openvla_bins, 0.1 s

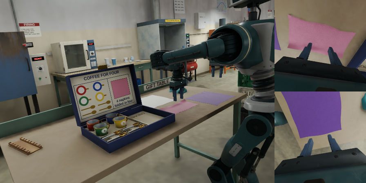R 601 -119 1508, 1 98 19, -63 -14 77, 50. L 270 43 1310, 9 97 24, -77 22 -60, 55. Base. Camera 449, -10 -97 -24

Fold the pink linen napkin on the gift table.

131 127 129 128 128 128 116 129 132 129 128 128 128 128 128 128 128
